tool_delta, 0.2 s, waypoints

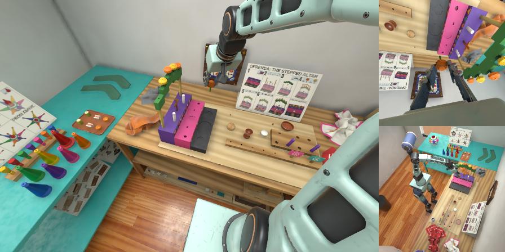R 93 368 525, -9 88 46, -98 -1 -17, 34. Base. Camera 751, 0 79 62, 100 0 0

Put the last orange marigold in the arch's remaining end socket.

R484549488502499506497 B500500500
